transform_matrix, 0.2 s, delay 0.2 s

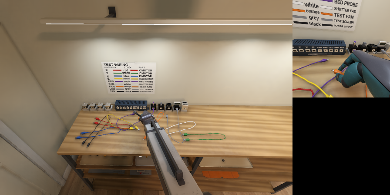R 713 -17 912, 35 37 -86, 71 -70 -2, 0, tips 17 38 121, 17 61 122, 7 32 70, -8 29 65, -17 31 57. Base. Camera 35 146 1704, 74 -23 -64, -30 -95 0
matrix: 0.610 0.712 0.347 0.713 0.608 -0.702 0.371 -0.017 0.508 -0.015 -0.861 0.912; gripper: 0.000; thumb: 0.017 0.038 0.121; index: 0.017 0.061 0.122; middle: 0.007 0.032 0.070; ring: -0.008 0.029 0.065; little: -0.017 0.031 0.057
base: 0.000 0.000 0.000

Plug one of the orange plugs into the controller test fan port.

matrix: 0.833 0.263 0.487 0.751 0.226 -0.965 0.135 -0.027 0.505 -0.003 -0.863 0.915; thumb: 0.019 0.054 0.114; index: 0.019 0.044 0.117; ring: -0.008 0.030 0.063; little: -0.017 0.031 0.058
